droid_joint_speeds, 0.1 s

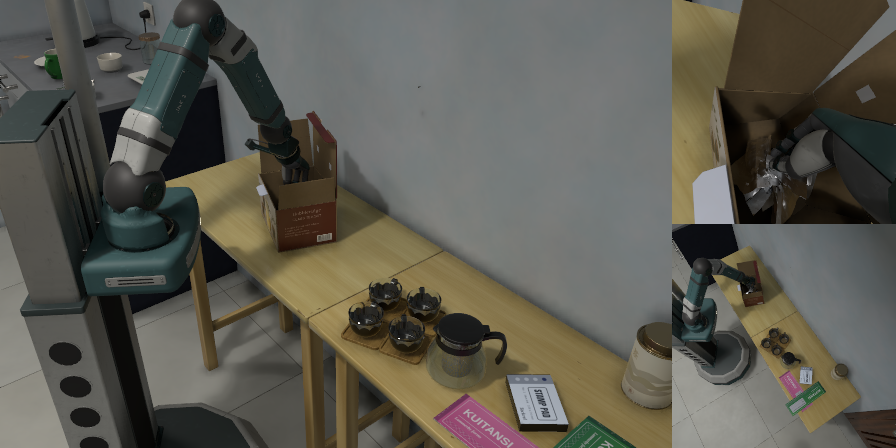R joints -50 33 119 3 0, 359 386 91, -12 -15 -98, 62 76 -20, 0, tips 17 38 125, 23 53 126, 4 47 125. Torso joints 612. Base. Camera 372 -1094 923, 6 85 -53, 100 -7 -1

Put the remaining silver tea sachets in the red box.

[0.00, 0.00, 0.00, 0.00, 0.00, 1.00, -0.005, -0.034, 0.012, 0.004, 0.036, 0.015, -0.003, 0.036, 0.012, 0.000, 0.000, 0.000, 0.00]
